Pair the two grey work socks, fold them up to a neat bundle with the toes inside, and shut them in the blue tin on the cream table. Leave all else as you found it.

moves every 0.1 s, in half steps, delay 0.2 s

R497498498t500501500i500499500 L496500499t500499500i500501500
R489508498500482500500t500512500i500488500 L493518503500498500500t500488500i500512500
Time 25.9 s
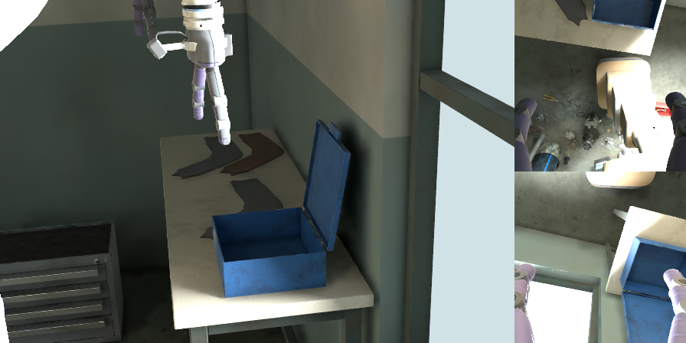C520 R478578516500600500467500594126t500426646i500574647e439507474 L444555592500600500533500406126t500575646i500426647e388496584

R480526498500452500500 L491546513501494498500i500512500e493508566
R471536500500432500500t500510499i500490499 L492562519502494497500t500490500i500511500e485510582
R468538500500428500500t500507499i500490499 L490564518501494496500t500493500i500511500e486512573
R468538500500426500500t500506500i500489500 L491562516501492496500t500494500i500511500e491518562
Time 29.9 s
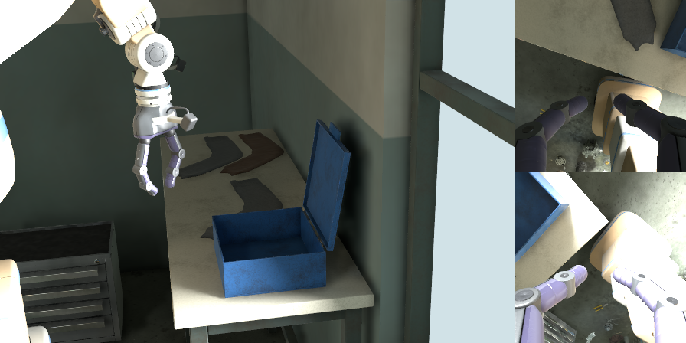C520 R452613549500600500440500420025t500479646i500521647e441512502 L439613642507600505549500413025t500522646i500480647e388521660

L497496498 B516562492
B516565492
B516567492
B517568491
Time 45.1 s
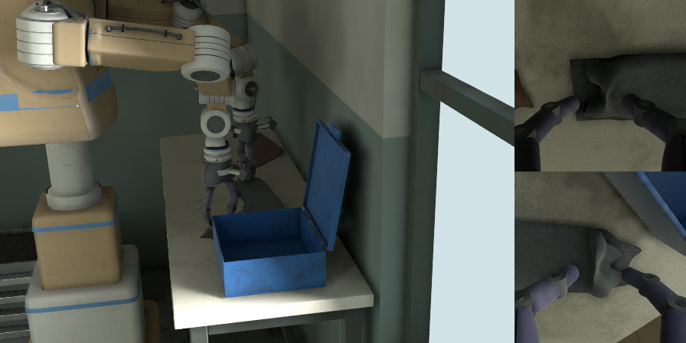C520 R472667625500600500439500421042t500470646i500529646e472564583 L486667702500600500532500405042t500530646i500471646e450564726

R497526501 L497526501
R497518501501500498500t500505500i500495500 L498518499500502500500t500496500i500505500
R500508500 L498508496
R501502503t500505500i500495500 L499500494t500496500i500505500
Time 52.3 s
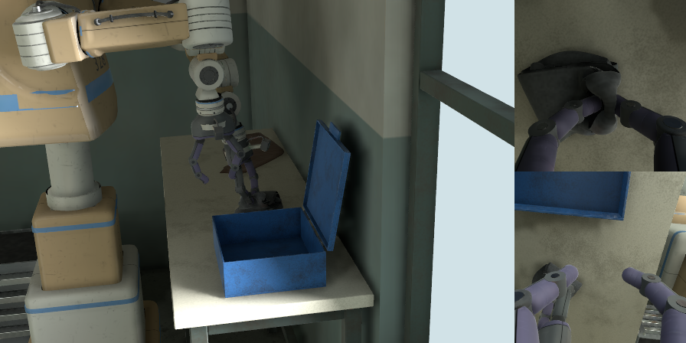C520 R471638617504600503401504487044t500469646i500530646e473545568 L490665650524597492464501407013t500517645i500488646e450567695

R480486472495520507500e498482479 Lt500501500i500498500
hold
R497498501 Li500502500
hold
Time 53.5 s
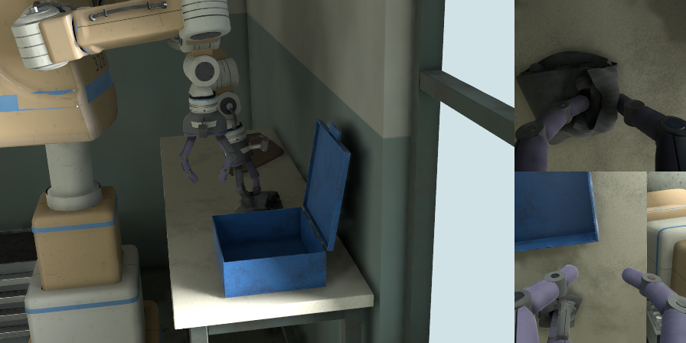C520 R468635611500600500400500502044t500469646i500530646e473541564 L490665650524597492464501407022t500520646i500481647e450567695

hold
hold
L496476502t500504500i500495500
L497454505498496499500t500516500i500484500
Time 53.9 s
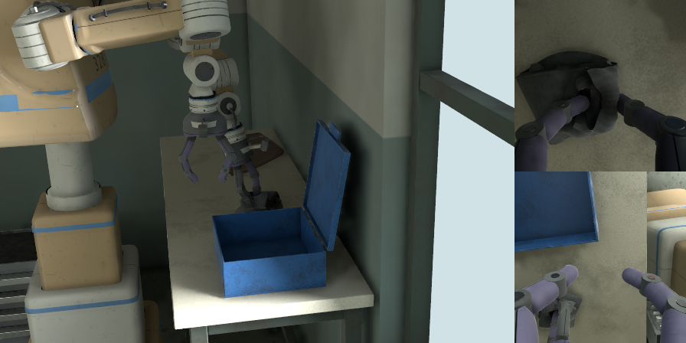C520 R468635611500600500400500502044t500469646i500530646e473541564 L490665650524597492464501407022t500520646i500481647e450567695

L496440512495478504500t500527500i500473500
R498498506 L494434523492456512500t500523500i500476500
R510506524500506500500 L491434538490442515500
R523514545500512500500 L488438553490436515500
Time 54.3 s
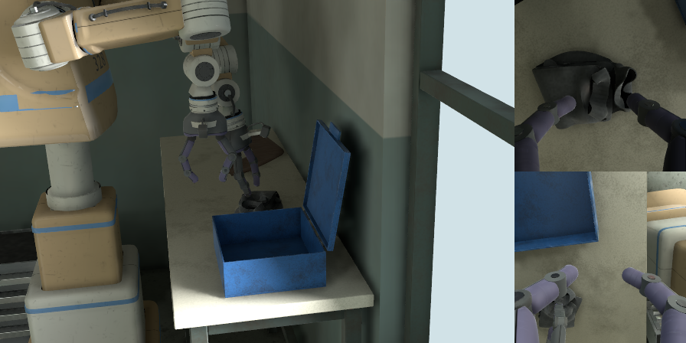C520 R468635611500600500400500502044t500469646i500530646e473541564 L489653652522597492480497402069t500544647i500458647e452560700

R527516555500516500500 L488446567490434515500
R528516558501516498500 L487450576489432516500
R527518555501516498500 L484454576489432516500e497472568
R527518555501516498500 L484454576489432516500e492452568
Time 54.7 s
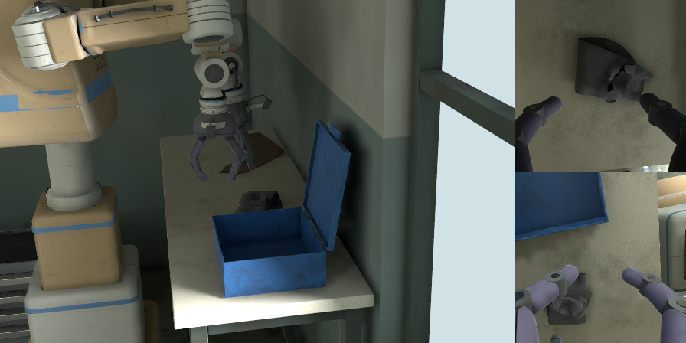C520 R474639621499600500401499512044t500469646i500530646e473545574 L487642665515599493529489405080t500548646i500452647e453556714

R527518555501516498500 L485454575489434516500e487446569
R529518554501516498500 L484452576489432516500e481458570
R526518550500514500500 L484452576489432516500e476464566
R526514550501514498500 L487452576489432516500e472466566
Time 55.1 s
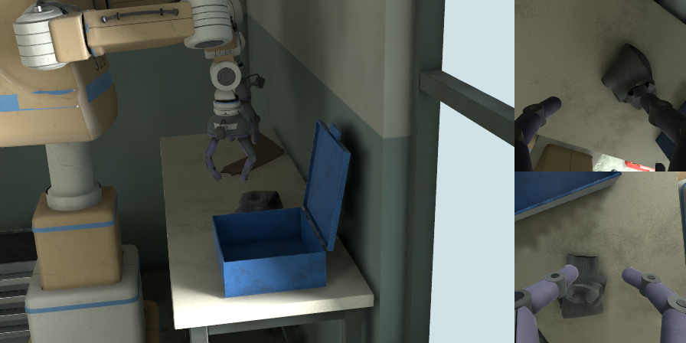C520 R480644633499600500403499524044t500469646i500530646e472550586 L484632681508599490572487431080t500548646i500452647e449546730

R520514541501516498500 L485456575489434516500e468468560
R519510532501514498500 L485456567490438515500e467472555
R509504518501508498500 L489472541493460510500e479488534
hold
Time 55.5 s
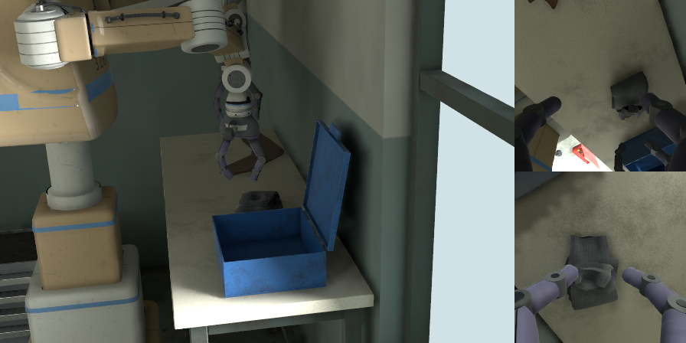C520 R485647643499600500406499534044t500469646i500530646e469553597 L481623697504599484596492474080t500548646i500452647e442539745

L499496497
hold
hold
L496498499
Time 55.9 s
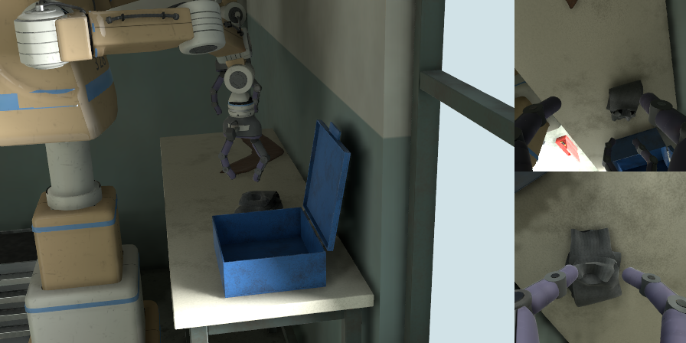C520 R486647644500600501407499536044t500469646i500530646e468554598 L481622699503599483598494481080t500548646i500452647e441538746

R498498496
hold
hold
hold
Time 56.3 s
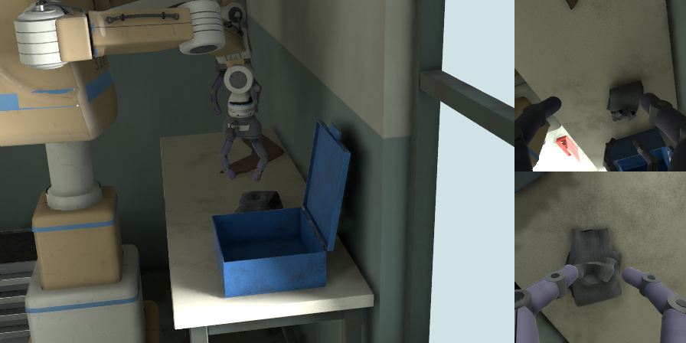C520 R486648644500600501407500535044t500469646i500530646e468554598 L481622699503599483598494481080t500548646i500452647e441538746

hold
R508522520504502498500
R519548542511502495500
R522564549513500495500
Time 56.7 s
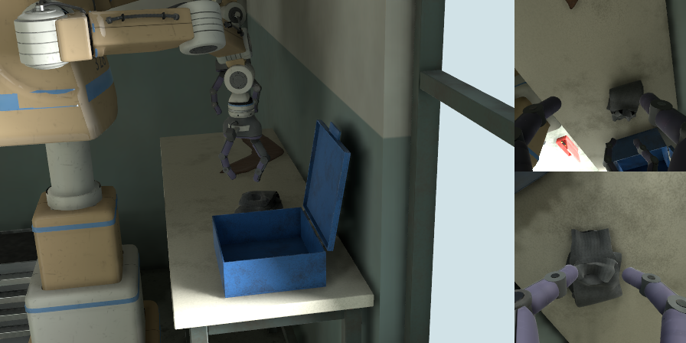C520 R487649645500600502407500536044t500469646i500530646e467555599 L481622699503599483598494481080t500548646i500452647e441538746

R518566541515500493500
R512566528515502493500
R506562512513502492500
R501548503510500492500
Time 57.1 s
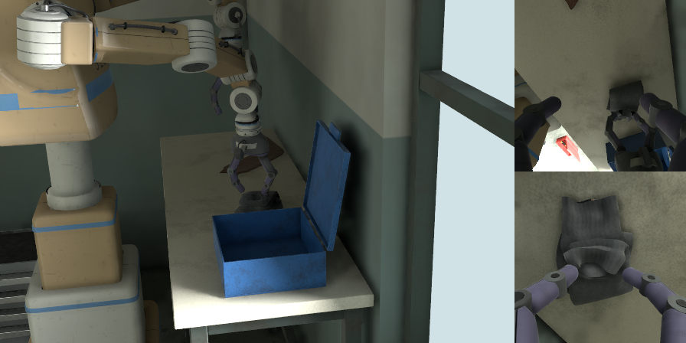C520 R491664655503599511407499537044t500469646i500530646e462567606 L481622699503599483598494481080t500548646i500452647e441538746

R498534499
R497516498
R497506498
R497508498502500501500t500504501i500496501
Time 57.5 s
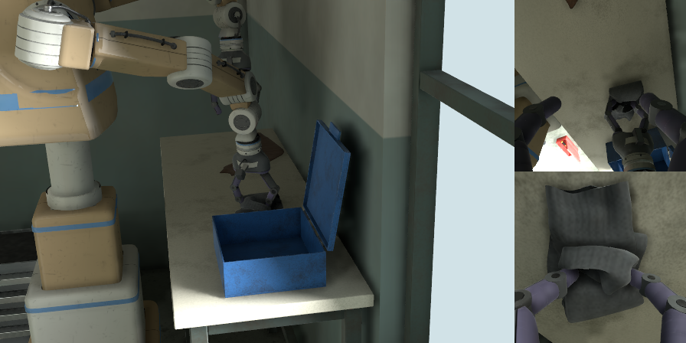C520 R492671655507599515407501537043t500470645i500530646e461572605 L481622699503599483598494481080t500548646i500452647e441538746

hold
hold
Rt500499500i500495500
hold
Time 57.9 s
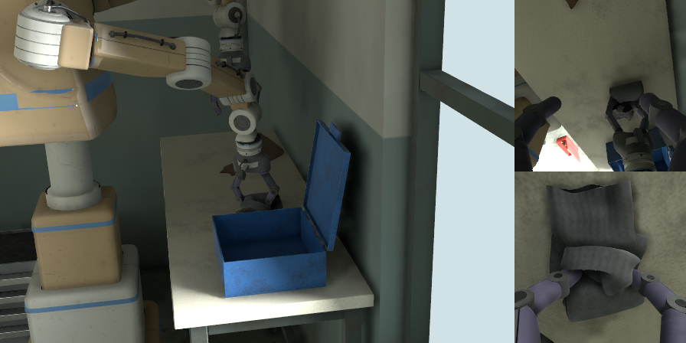C520 R492671655507599516407500537039t500473646i500529647e461572605 L481622699503599483598494481080t500548646i500452647e441538746

hold
Ri500495500
Rt500499501
Ri500499500
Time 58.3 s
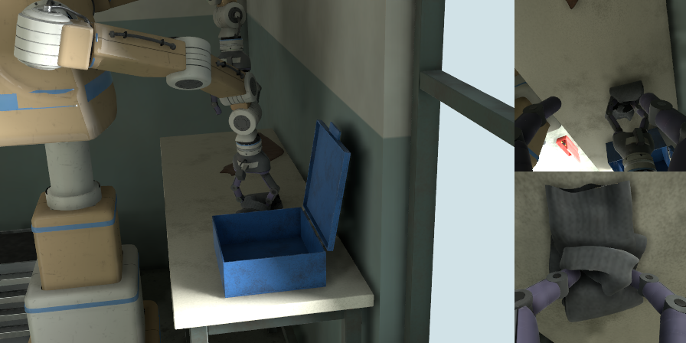C520 R492671656507599516407500536039t500472645i500527646e461572605 L481622699503599483598494481080t500548646i500452647e441538746

Rt500513497i500480494
Rt500527490i500462483
Rt500535484i500453473
Rt500529486i500463477
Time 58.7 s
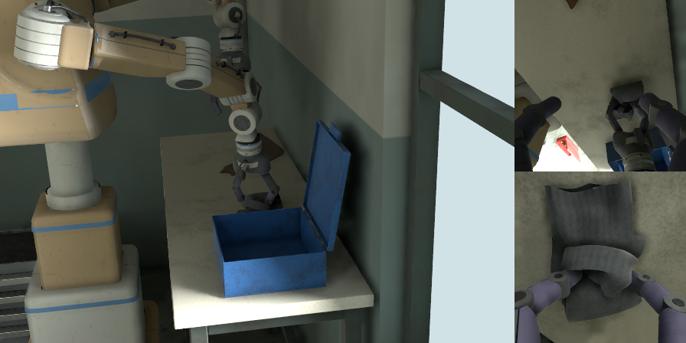C520 R492671655507599516407500537015t500482643i500513642e461573605 L481622699503599483598494481080t500548646i500452647e441538746

Ri500467479
R493504495t500526487
Ri500466478
R492506497t500526486
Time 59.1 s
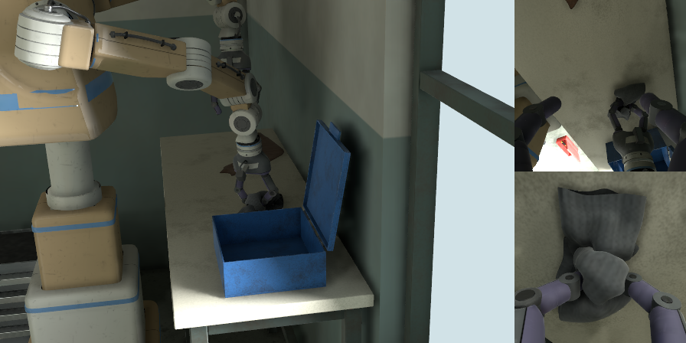C520 R492671655507599516407501537006t500486642i500509641e461573605 L481622699503599483598494481080t500548646i500452647e441538746

Ri500465477
Rt500527486
hold
hold
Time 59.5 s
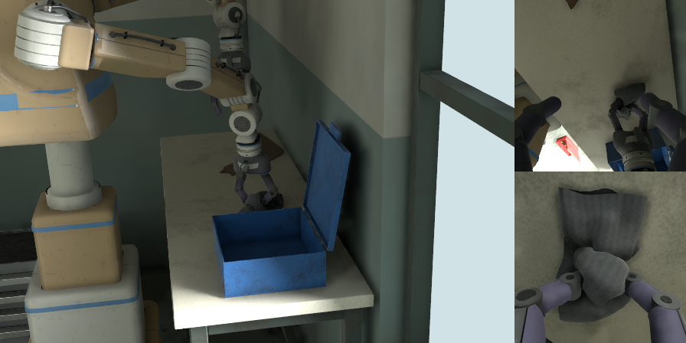C520 R492671655507599516407501537006t500486642i500509641e461573606 L481622699503599483598494481080t500548646i500452647e441538746

Rt500527485i500464476
hold
hold
R491486496
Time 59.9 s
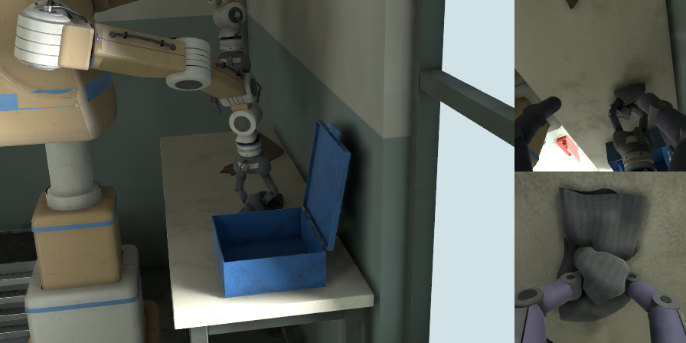C520 R492671655507599516407501537006t500487643i500509642e461573606 L481622699503599483598494481080t500548646i500452647e441538746

R492466497
R495444497499496502500t500528484
R496426495497492501500i500464475
R496412492497486501500
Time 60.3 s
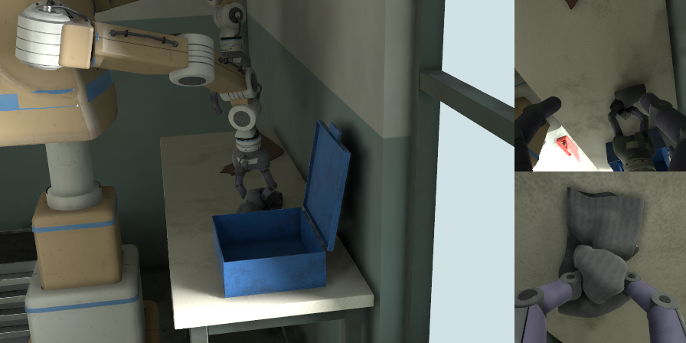C520 R492665656506599515407500535005t500486643i500509642e464568603 L481622699503599483598494481080t500548646i500452647e441538746

R496404488496482502500
R499402477495480504500e513426485
R499408466493478503500e509426480
R501412452493478503500
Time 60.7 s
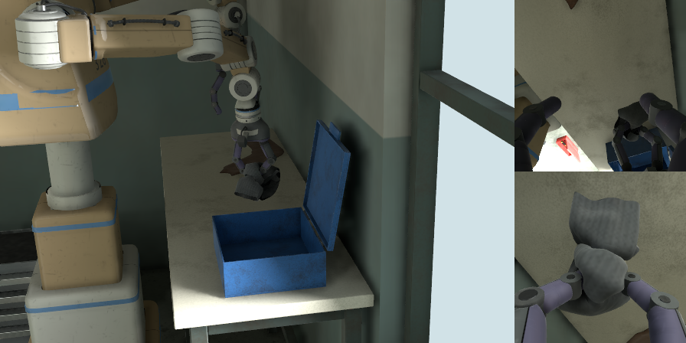C520 R492644652504599513403501522005t500487643i500508642e468554599 L481622699503599483598494481080t500548646i500452647e441538746

R502422448495480504500
R501452464
R499482484499496502500
hold
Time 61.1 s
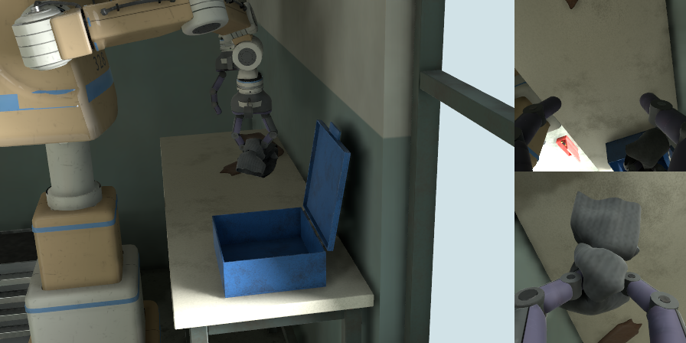C520 R493631644501599511401500511005t500487643i500508642e470541591 L481622699503599483598494481080t500548646i500452647e441538746

Rt500528484
hold
hold
Ri500463474
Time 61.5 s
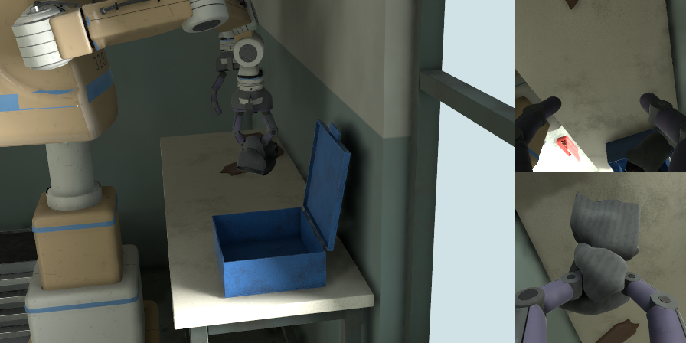C520 R493631644501599510401500511005t500487643i500509642e470541591 L481622699503599483598494481080t500548646i500452647e441538746

R498500496
hold
Rt500529483
hold
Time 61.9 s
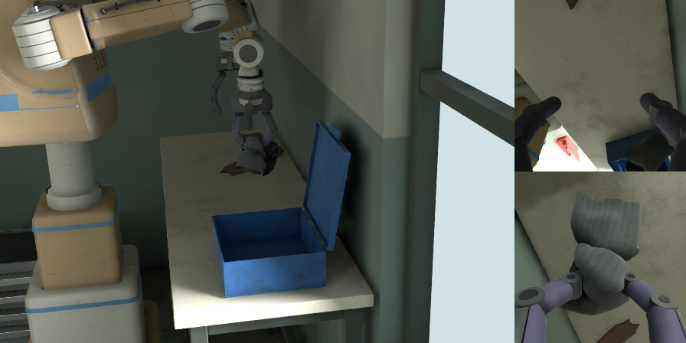C520 R493631644501599510401500511005t500487643i500508642e470542591 L481622699503599483598494481080t500548646i500452647e441538746

hold
hold
hold
hold
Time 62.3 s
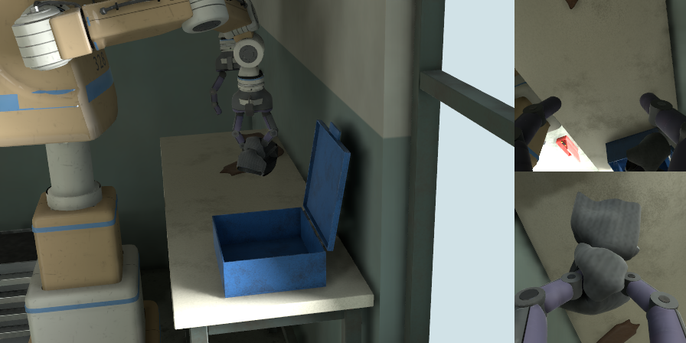C520 R493631644501599510401500511005t500487644i500508642e470542591 L481622699503599483598494481080t500548646i500452647e441538746

hold
hold
R500496451498494499500
R504496403496488499500
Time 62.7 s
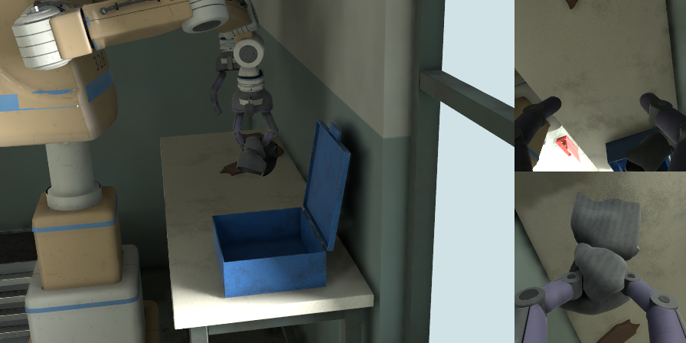C520 R493631644501599510401500511005t500487644i500508642e470542591 L481622699503599483598494481080t500548646i500452647e441538746

R507496381496486499500
R507498381496488499500
R504498389494488501500
R505498387494486501500e493482425
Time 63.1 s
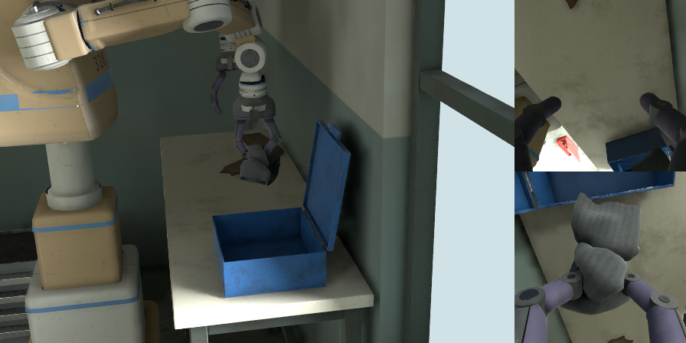C520 R495631622501600507400501503005t500487644i500508642e472539572 L481622699503599483598494481080t500548646i500452647e441538746

R506498390494486501500e490486427
R506506390494486501500e487494430
R504530399493488500500e491516443
R503556415494488498500e496532461
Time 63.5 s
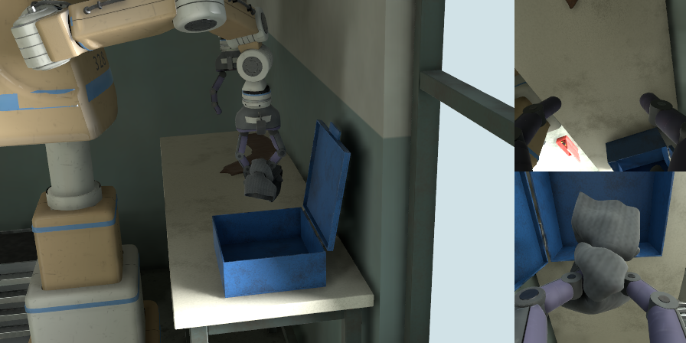C520 R496632598500600504400500493005t500487644i500508642e470536555 L481622699503599483598494481080t500548646i500452647e441538746

R501582450496488499500
R499596484496490499500
R498598503
R496584512e506572523
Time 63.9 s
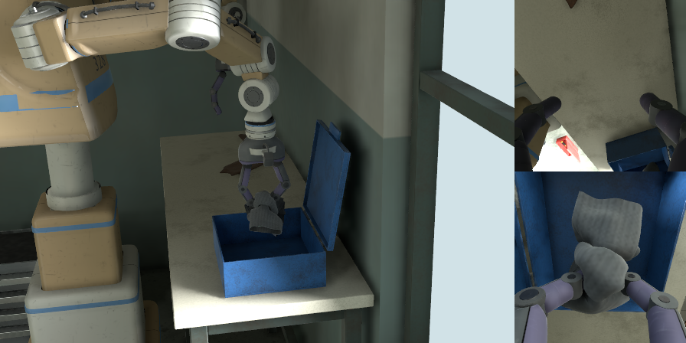C520 R497649586500600500401500485005t500487643i500508642e471546551 L481622699503599483598494481080t500548646i500452647e441538746

R495566511
R494548508i500463474
R497522505t500519490i500474485
R498500503501500498500t500499499i500499499
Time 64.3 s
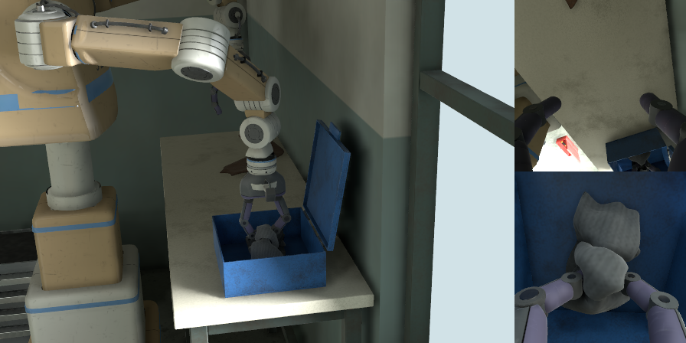C520 R497665588500600500401500484005t500487643i500508642e472558555 L481622699503599483598494481080t500548646i500452647e441538746

R497492501t500484502i500519504
R497492501t500482502i500523504
R497494501t500484502i500522503
Rt500494501i500510501
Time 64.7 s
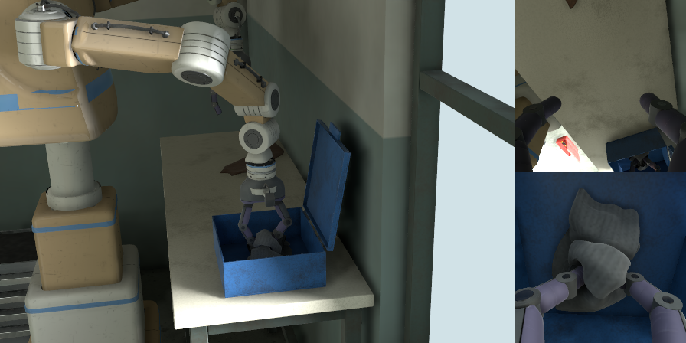C520 R497665588501600500401501484031t500474645i500522646e472558555 L481622699503599483598494481080t500548646i500452647e441538746

Rt500500501i500502500
Rt500502500
hold
Ri500499500
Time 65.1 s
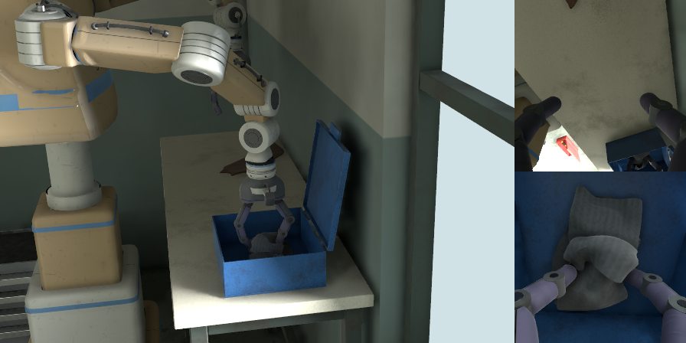C520 R497664588501600500401501484046t500469646i500531647e472558555 L481622699503599483598494481080t500548646i500452647e441538746

R499496502
hold
hold
R497496501
